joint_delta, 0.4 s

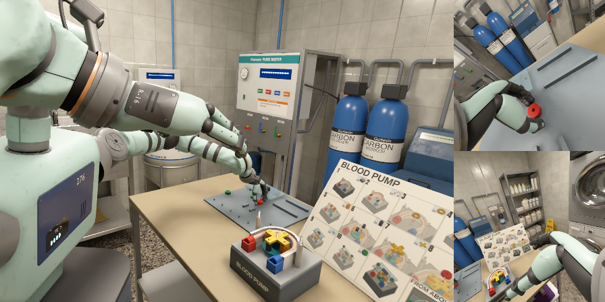R joints 79 98 -15 134 -102 78 -89, 374 -155 438, 22 80 -56, 96 -29 -4, 81, tips 13 -10 103, 18 89 104, 3 90 105. L joints 47 82 -51 87 70 -66 101, 557 516 24, 12 -11 -99, -66 -75 0, 36, tips 13 -15 105, 20 -63 105, 5 -64 105. Torso joints 226. Base. Camera 402 -474 516, 1 96 -28, 100 0 5

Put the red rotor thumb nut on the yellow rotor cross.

L500500500501499500501489t500494500i500505500m500505500 B500500500
